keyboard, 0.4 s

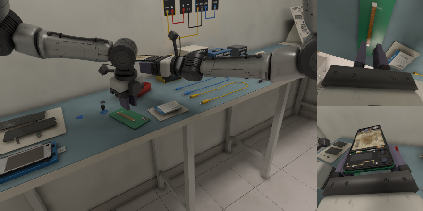R -50 180 694, -86 0 51, 51 1 86, 74. L -128 274 571, -11 98 16, 70 -3 71, 20. Base. Camera 1193, -4 45 89, 100 9 0

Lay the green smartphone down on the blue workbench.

R> x14 L> d1 r92 w1 i3 e1 l7 z52
